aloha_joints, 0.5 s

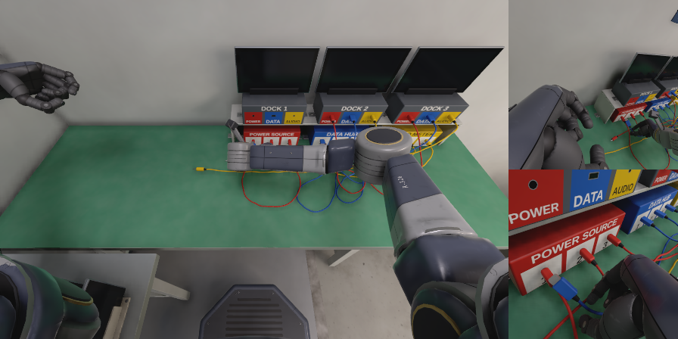R joints 4 73 -103 73 35 -88 150, 576 -13 829, 37 21 -91, 49 -87 0, 6, tips 15 32 124, 16 62 125, 6 44 74, -10 41 66, -22 39 59. L joints 67 72 -35 62 107 -103 9, 479 386 1139, -16 -82 -56, -98 19 0, 12, tips 18 -28 107, 17 -66 108, 6 -43 74, -10 -40 66, -21 -39 59. Torso joints 556. Base. Head 0 54. Camera 107 2 1407, 59 0 -81, 0 -100 0
[1.161, 1.260, -0.604, 1.077, 1.863, -1.798, 0.152, 0.12, 0.018, -0.028, 0.107, 0.017, -0.066, 0.108, 0.006, -0.043, 0.074, -0.010, -0.040, 0.066, -0.021, -0.039, 0.059, 0.065, 1.279, -1.795, 1.281, 0.614, -1.529, 2.618, 0.06, 0.015, 0.032, 0.124, 0.016, 0.062, 0.125, 0.006, 0.044, 0.074, -0.010, 0.041, 0.066, -0.022, 0.039, 0.059, 0.556, 0.000, 0.000, 0.000, 0.002, 0.942]

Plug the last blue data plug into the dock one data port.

[1.161, 1.260, -0.604, 1.077, 1.863, -1.798, 0.152, 0.12, 0.018, -0.028, 0.107, 0.018, -0.066, 0.108, 0.006, -0.044, 0.074, -0.010, -0.040, 0.066, -0.021, -0.040, 0.059, 0.067, 1.283, -1.790, 1.287, 0.616, -1.535, 2.615, 0.05, 0.015, 0.032, 0.124, 0.016, 0.062, 0.125, 0.006, 0.044, 0.074, -0.010, 0.041, 0.066, -0.022, 0.039, 0.059, 0.556, 0.000, 0.000, 0.000, -0.001, 0.940]
